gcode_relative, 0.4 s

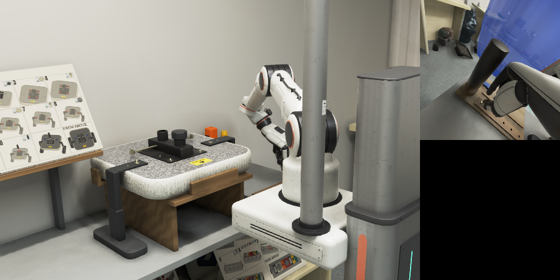R 526 -480 84, -4 -9 -100, -97 -22 5, 5, tips 22 48 176, 22 86 178, 9 62 105, -14 57 94, -30 55 84. Base. Camera -692 1026 748, 72 -64 -27, -67 -74 -3

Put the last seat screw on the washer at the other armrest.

G91 G1 X-0.2 Y1.4 Z-28.6
